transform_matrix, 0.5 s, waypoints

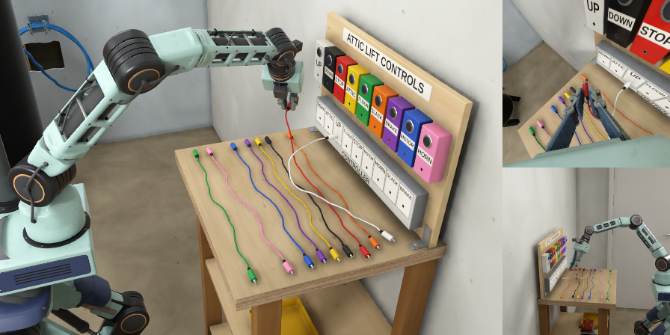R 666 155 179, 33 52 -79, 84 -54 1, 12. Base. Camera 159 -1032 823, 27 79 -55, 95 -32 0
matrix: 0.420 0.844 0.335 0.666 0.666 -0.537 0.517 0.155 0.616 0.006 -0.788 0.179; gripper: 0.012
base: 0.000 0.000 0.000

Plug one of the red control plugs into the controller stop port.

matrix: 0.631 0.597 0.495 0.661 0.473 -0.802 0.365 0.085 0.615 0.004 -0.788 0.218; gripper: 0.001
